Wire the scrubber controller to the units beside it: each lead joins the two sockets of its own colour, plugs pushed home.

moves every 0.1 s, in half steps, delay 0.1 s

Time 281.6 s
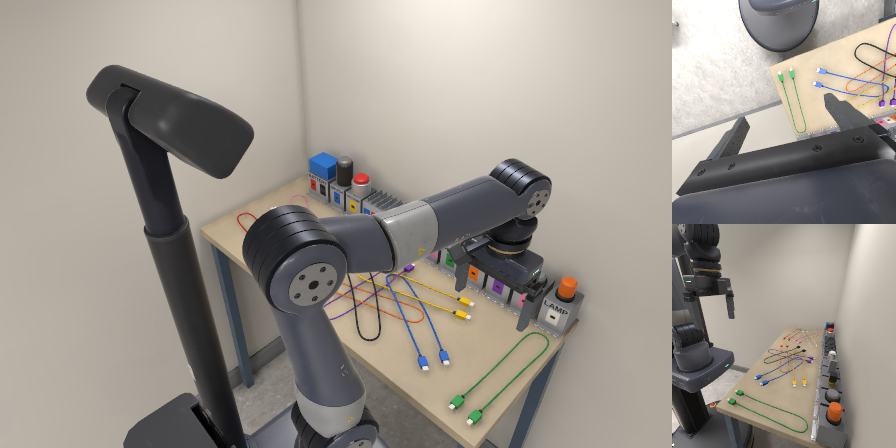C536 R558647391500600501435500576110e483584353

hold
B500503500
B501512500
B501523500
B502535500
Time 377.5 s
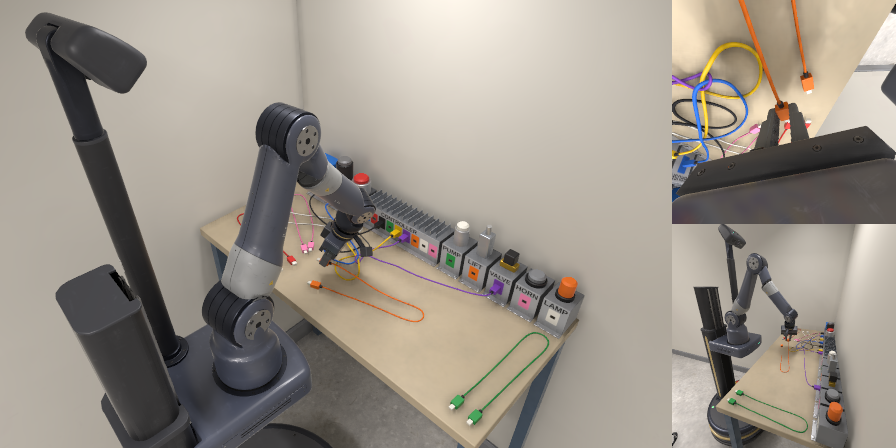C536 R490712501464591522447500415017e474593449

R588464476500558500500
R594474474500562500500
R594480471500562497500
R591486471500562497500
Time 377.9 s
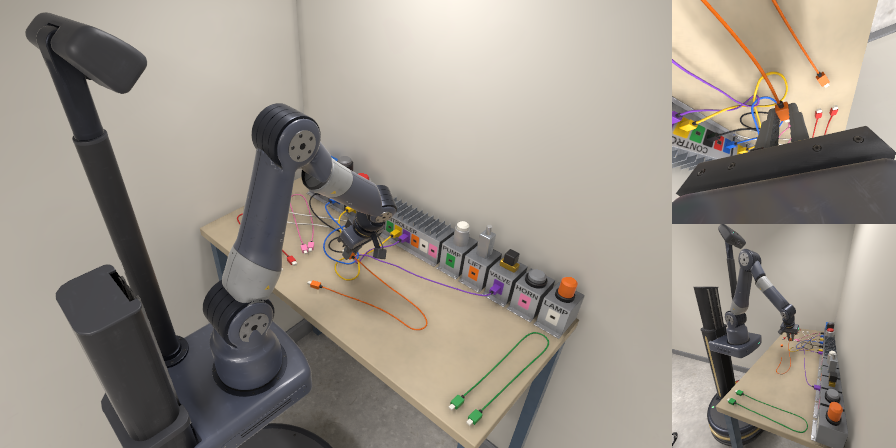C536 R509705496476590536416499445017e475591441

R593488472499562498500
R594492474499562498500
R593496472499562498500
R593500472500562500500
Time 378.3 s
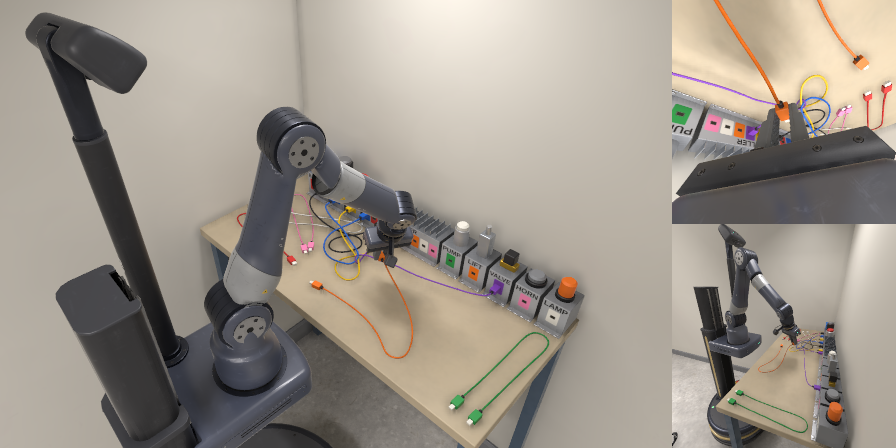C536 R529703490495591542401500489017e478592437

R594504474500562500500
R594510474499562498500
R592512475499562498500
R592516481500562497500
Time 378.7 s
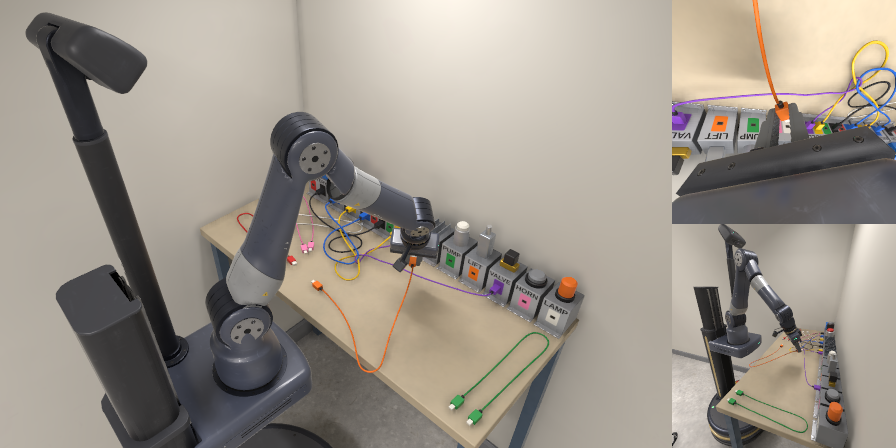C536 R549704484514591540406499535017e485595437

R593520485500560497500
R596530488499548498500
R593536493499532498500
R569538500500520500500
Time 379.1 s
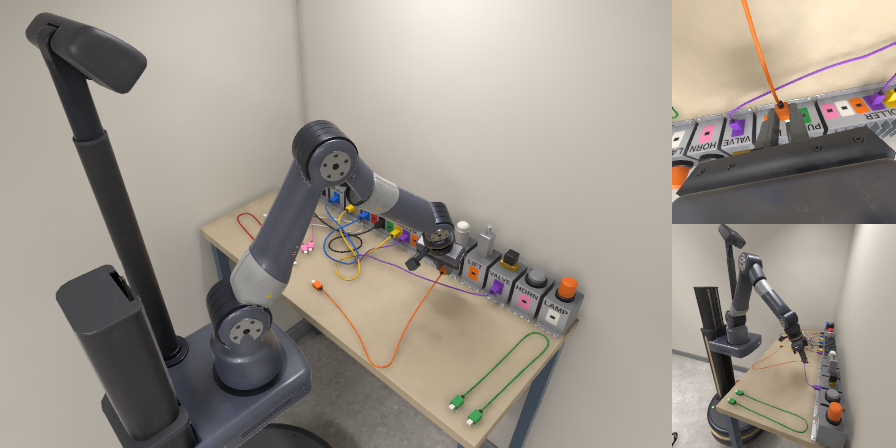C536 R570710481528591531427500568017e496602440

R545536506500510500500
R522532507499504498500
R511526506
R504512505502500499500
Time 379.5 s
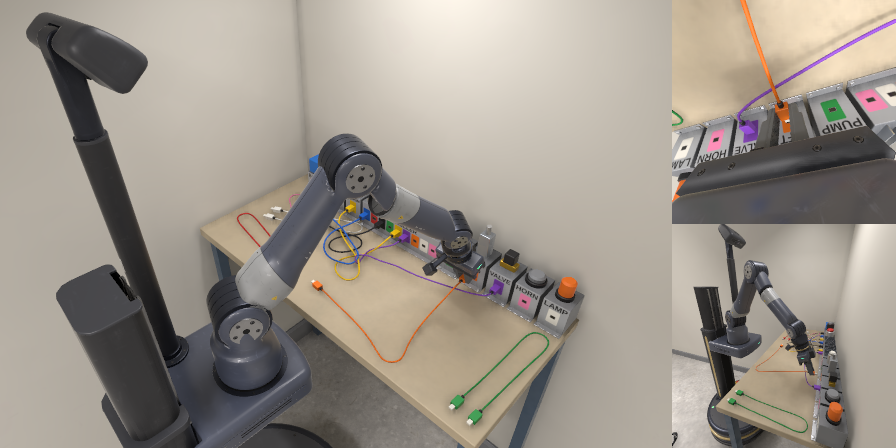C536 R579717482531591528432500573017e503608443

hold
hold
hold
hold
